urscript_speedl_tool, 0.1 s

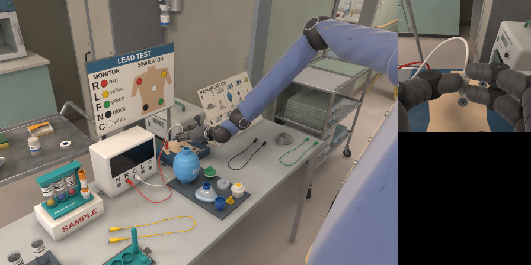R -56 738 1258, -62 40 68, 73 -2 68, 2, tips 0 -14 159, 15 10 161, -15 12 162. Base. Camera 862, 1 50 86, 100 -2 0

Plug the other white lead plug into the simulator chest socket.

speedl(in_tool([-0.085, 0.006, 0.087, -0.03, 0.53, -0.08]), a=5)
rq_move(255)
set_thumb([0.000, 0.000, 0.000])
set_index([0.000, 0.000, 0.000])
set_middle([0.000, 0.000, 0.000])
set_base([0.000, 0.000, 0.00])
